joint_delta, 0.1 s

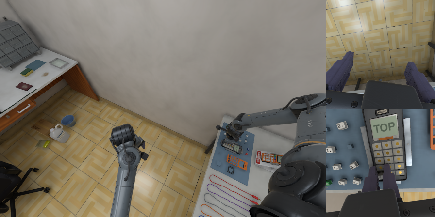R joints 10 81 -73 86 -30 -17 -110, 177 -620 832, -5 -20 -98, -35 92 -17, 12. L joints 28 -13 -46 85 27 -115 21, 456 -81 1074, 0 0 -100, 0 -100 0, 94. Torso joints 606. Base. Camera 213 -49 1729, 43 -39 -82, -68 -74 0

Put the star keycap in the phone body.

R501499501500497499505515 B500500500
